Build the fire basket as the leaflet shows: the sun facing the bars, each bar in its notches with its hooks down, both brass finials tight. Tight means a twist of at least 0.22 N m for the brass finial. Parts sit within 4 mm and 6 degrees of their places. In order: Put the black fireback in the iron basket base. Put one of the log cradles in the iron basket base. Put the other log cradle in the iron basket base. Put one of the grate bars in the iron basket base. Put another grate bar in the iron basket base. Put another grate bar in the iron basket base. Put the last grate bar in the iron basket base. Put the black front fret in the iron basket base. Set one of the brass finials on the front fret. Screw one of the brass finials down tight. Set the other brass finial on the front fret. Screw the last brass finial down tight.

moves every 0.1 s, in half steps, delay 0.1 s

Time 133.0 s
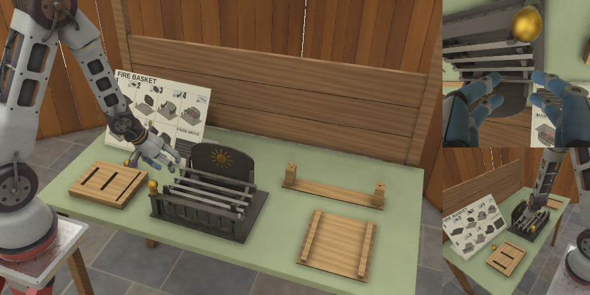C536 R450719532539588526417522551042t518472646i518529647m482528647r482472646e403574495

R482500474469440513500
R480500474471442513500
R480500476475444514500
R481504480479444515500
R483510483477444512500
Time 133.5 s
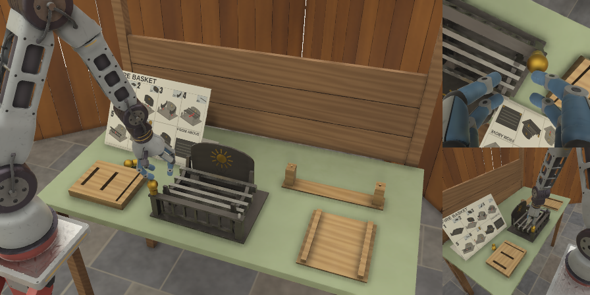C536 R445719525517597516402518495041t518472646i518528646m482528647r482472646e403573489

R482524485477450512500
R482534485479460513500
R484536487484474509500
R488530490489486506500
R493518495495494503500
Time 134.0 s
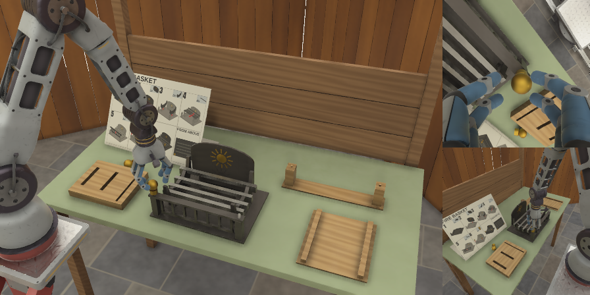C536 R440724521502600503410504456041t518472646i518529647m482528647r482472646e408577494

hold
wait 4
R500500502
hold
hold
hold
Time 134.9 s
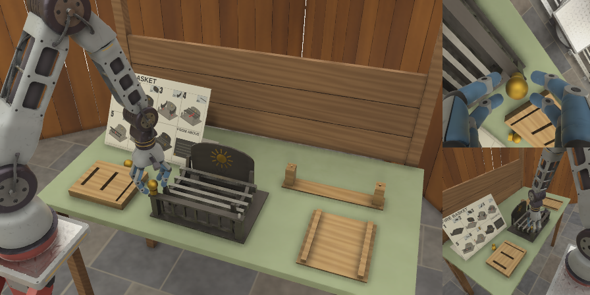C536 R439728520500600500412501452041t518472646i518529647m482528647r482472646e410578496

Rt500503500i500497500m500497500r500503500
R500502500t500506500i500493500m500493500r500506500
R498502498500502500500t500509500i500490500m500490500r500509500
Rt500511500i500489500m500488500r500511500
R500500498500504500500t500506500i500495500m500495500r500505500
R500500500500512500500t500504499i500493498m500493498r500507498
R500500500500530500500t500501500i500499500m500498500r500501500
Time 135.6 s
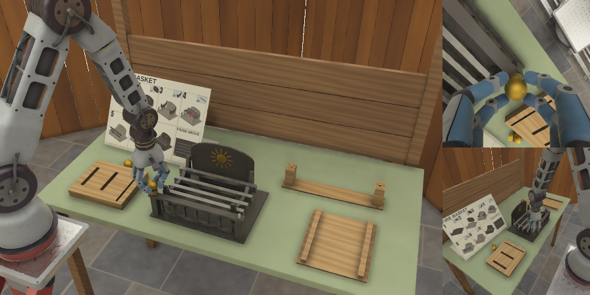C536 R439728520500600500412501453018t518483647i518518647m482517647r482482646e410578496

R500500500500550500500t500504500i500496500m500496500r500504500
R500500500500580502500t500499500i500500501
R500500500500604502500t500501500i500499500r500501500
R500500500500616500500t500506497i500491496m500491496r500508497
R500500500500618500500t500513495i500483492m500483492r500515493
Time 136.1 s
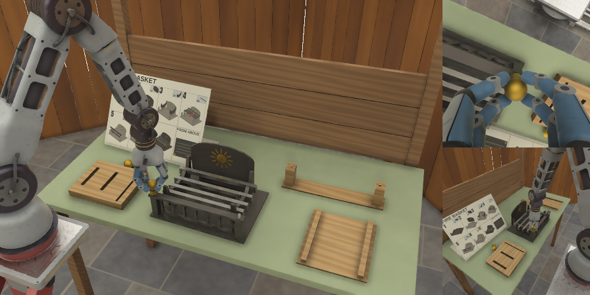C536 R439728519500600500400500509016t518484647i518515647m482513647r482486646e410578496

R500500500500620500500t500514494i500481491m500481490r500519491
R500498500500620500500i500484493r500517492
R500498500500620500500m500483492
R500496500502618500500
R498496500502618500500
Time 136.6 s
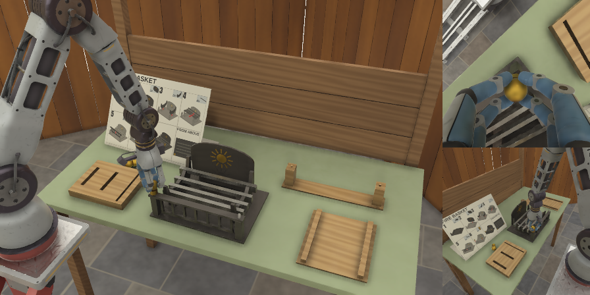C536 R439728520500600500452500588007t519488645i518511645m482510645r482489645e410579496

R498496500500620500500
R498496500500620500500
R498496500500620500500
R498496500500620500500
R498496502500618500500
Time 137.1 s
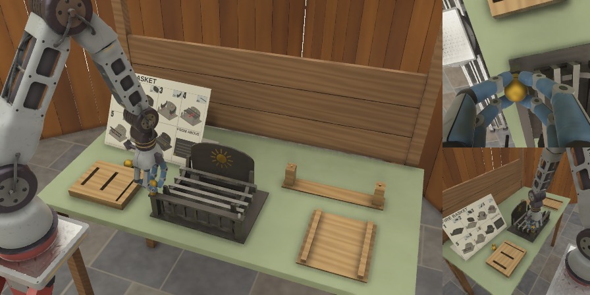C536 R439728519500600500565500576007t519488645i518511645m482510645r482489645e410579496

R498496502502618500500
R498496502502620500500
R498496502500620500500
R498496502500618500500
R500496502500618500500
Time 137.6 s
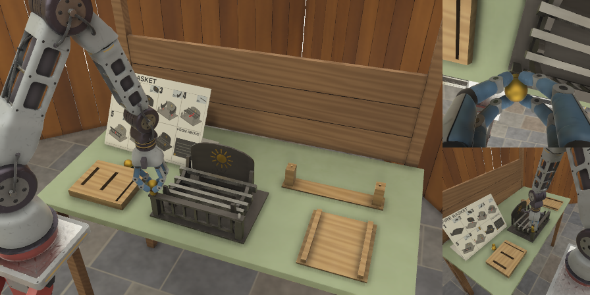C536 R439728519500600500599500488007t519488645i518511645m482511645r482489645e410579496

R500496502500620500500
R500496502500620500500
R500496502502620500500
R500496502502618500500
R500496502500618500500
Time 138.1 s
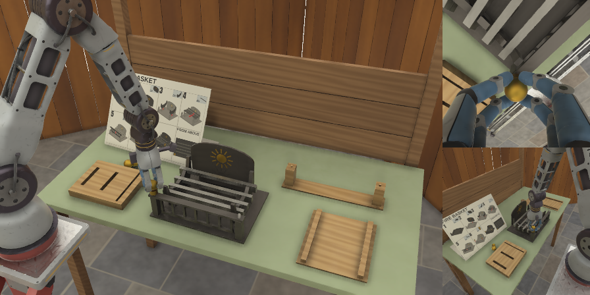C536 R439728519500600500525500403007t519488645i518511645m482511645r482489645e410579496

R500496502500620500500
R500496502500612500500
R500496502500570500500
R500496502500526500500
hold
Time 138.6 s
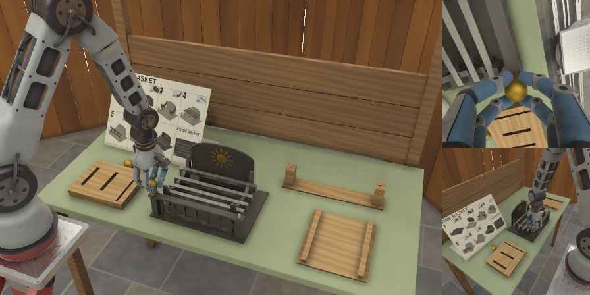C536 R439728519500600500436500423007t519488645i518511645m482510645r482489645e410579496

hold
Rt499508497i501488495m501487495r501512495
R500496502500494500500t500503499i500496498m500496498r500504498
R500496502500490500500t500499500i500501500m500501500r500499500
R500496502500484498500
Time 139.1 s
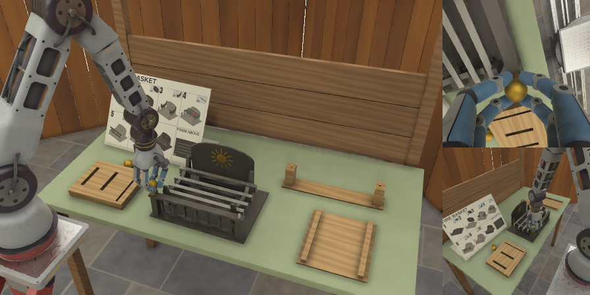C536 R439728519500600500436500423009t519488645i518512645m482511646r482488645e410579496

R500496500500468498500t500499500
R500498500500446500500t500499500i500500499m500501500r500500499
R500498500500418500500t500497500i500501500m500503500r500498500
R500498500500394500500t499496499i500502499m500504499r500497499
R500498500500384500500t499496499i500502499m500504499r500497499
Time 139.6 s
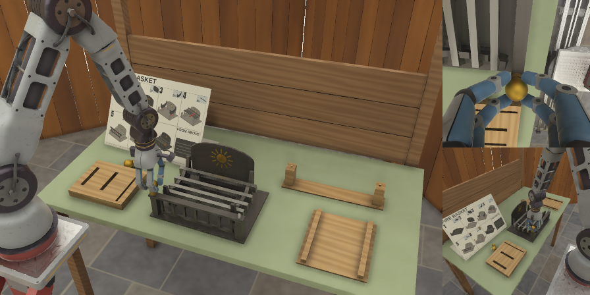C536 R439728519500600500480500402015t519485646i518516646m482514646r482486645e410578496

R500500500500382500500t500498500r500498500
R500500500500380500500t500501500r500499500
R500500500500380500500i500499500m500500501
R500500500498380500500m500499500
R500500500500382500500
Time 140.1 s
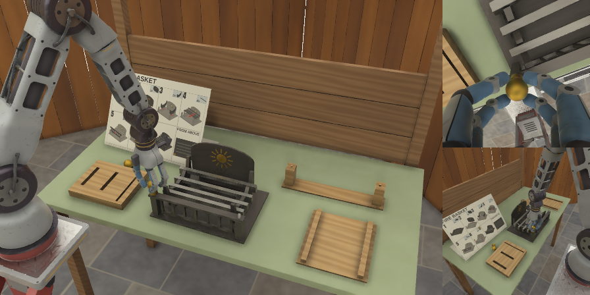C536 R439728519500600500578500437018t519483645i518517645m482517645r482483645e410578496

R500502500500382500500m500499500
R500500500500380500500m500499500
R500500502500380500500
R500500500500382500500
R500500500500382500500m500499500
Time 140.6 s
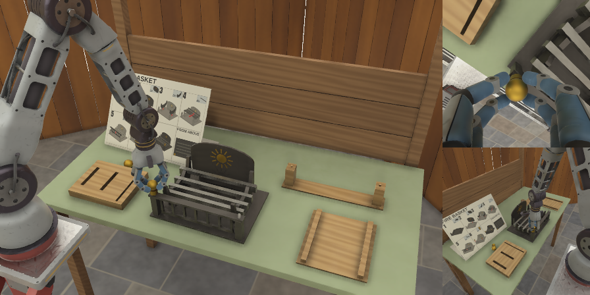C536 R439728520500600500595500530017t519484645i518516645m482516645r482483645e410578496

R500500500500380500500m500499500r500501500
R500500500500380500500
R500500500500380500500m500499500
R500500500500380498500m500499500
R500500500500382498500r500501500
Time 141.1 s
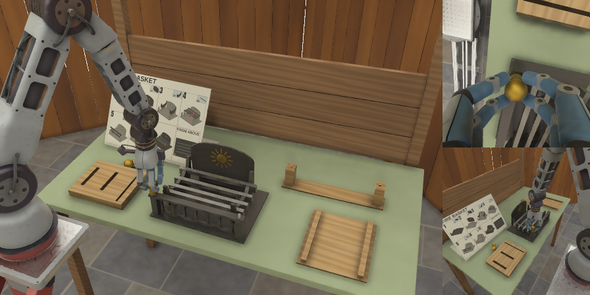C536 R439728520500600500507500600017t519484645i518516645m482516646r482483645e410578496

R500500500498382500500
R500500500498380500500
R500500500500380500500
R500500500500382500500
R500500500500382500500m500501500
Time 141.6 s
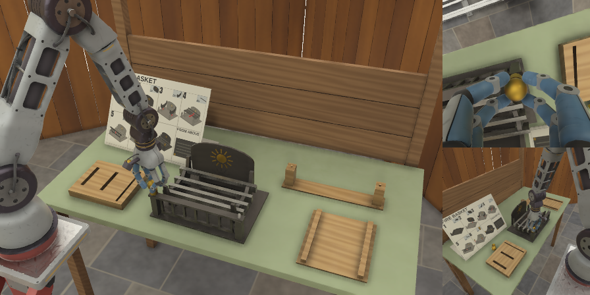C536 R439728519500600500415500552017t519484645i518516645m482515645r482484645e410578496

R500500500500380500500
R500500500500380500500
R500502502498388498500
R500500500500430498500
R500500500500474500500
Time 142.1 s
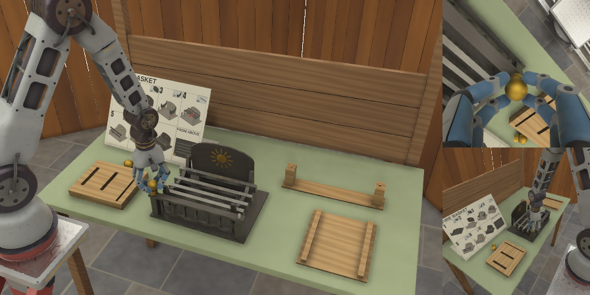C536 R439728520500600500409500459017t519484645i518517645m482516646r482484645e410579496

hold
Rt500499500m500501500
Rt500498502i500502502m500501501r500498502
R500500500500504500500t500501502i500498502m500497501r500501502
R500500500500510500500i500498501m500497501r500502501
R500500500500528500500t500505500i500495500m500496500r500504500
